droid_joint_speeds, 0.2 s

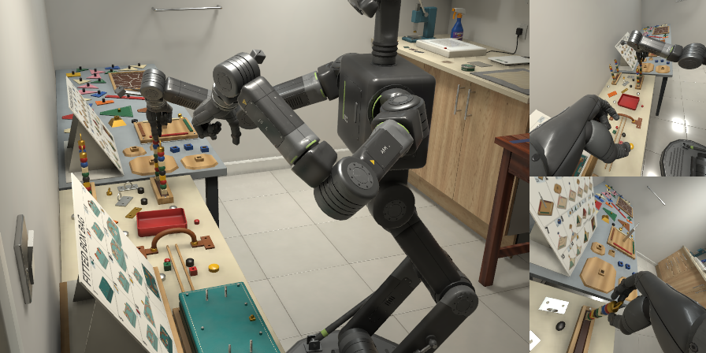R joints 65 12 -18 50 -17 -113 85, 608 -368 182, 0 0 -100, -8 -100 0, 23, tips 14 28 124, 24 65 126, 6 67 125, -10 43 56, -22 41 51. L joints 74 52 -39 99 103 -91 15, 431 203 374, -27 -28 -92, -76 65 2, 29, tips 15 -16 124, 15 -78 125, 6 -44 74, -10 -41 66, -22 -39 59. Torso joints 345. Base. Camera 524 1438 826, -14 -90 -41, -99 15 1

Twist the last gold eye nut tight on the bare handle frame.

[-0.55, 0.45, -0.06, 1.21, 0.63, 0.46, -1.34, 0.71, 0.000, 0.000, 0.000, 0.000, 0.000, 0.000, 0.000, -0.005, 0.000, 0.000, -0.003, 0.019, 0.005, -0.006, 0.018, 0.00, 0.00, 0.00, -0.01, 0.00, 0.00, 0.00, 0.69, 0.000, 0.000, 0.000, 0.000, 0.000, 0.000, 0.000, 0.000, 0.000, 0.000, 0.000, 0.000, 0.000, 0.000, 0.000, 0.000, 0.000, 0.000, 0.00]
